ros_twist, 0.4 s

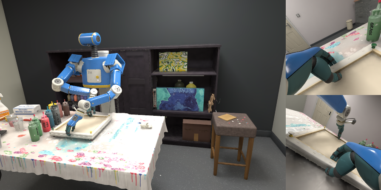R 397 97 809, 22 21 -95, 98 -5 21, 34, tips 15 23 124, 21 70 125, 4 73 124. L 724 98 812, -3 -34 -94, -100 1 3, 34, tips 16 -22 124, 21 -70 126, 4 -70 125. Base. Camera 1753 936 1435, -92 -25 -29, -25 97 -5

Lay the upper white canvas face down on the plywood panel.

right_twist: {linear: {x: 0.000, y: 0.000, z: 0.000}, angular: {x: 0.00, y: 0.00, z: 0.00}}
right_gripper: {position: 0.024}
right_thumb: {thumb_x: 0.000, thumb_y: 0.012, thumb_z: 0.001}
right_index: {index_x: 0.000, index_y: -0.017, index_z: 0.000}
right_middle: {middle_x: 0.001, middle_y: -0.008, middle_z: 0.000}
left_twist: {linear: {x: 0.000, y: 0.000, z: 0.000}, angular: {x: 0.00, y: 0.00, z: 0.00}}
left_gripper: {position: 0.029}
left_thumb: {thumb_x: 0.001, thumb_y: -0.012, thumb_z: 0.000}
left_index: {index_x: 0.000, index_y: -0.003, index_z: 0.000}
left_middle: {middle_x: 0.000, middle_y: -0.011, middle_z: 0.000}
cmd_vel: {linear: {x: 0.000, y: 0.000}, angular: {z: 0.000}}
